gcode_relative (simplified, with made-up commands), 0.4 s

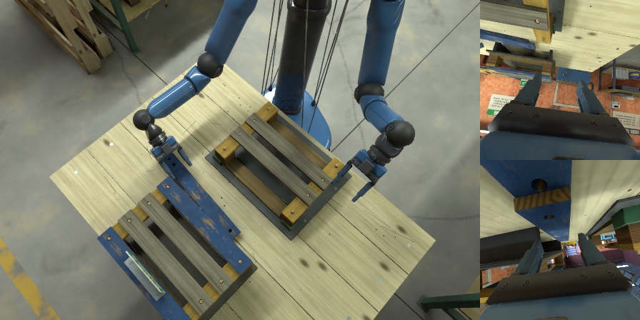R 614 -412 64, 55 62 -56, -75 67 0, 69. L 684 149 270, 60 -51 -62, 65 76 0, 69. Base. Camera 1076 -125 1328, -39 -5 -92, -13 99 0

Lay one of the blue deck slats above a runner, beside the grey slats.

T1 G91 G1 X8.6 Y13.0 Z-23.1
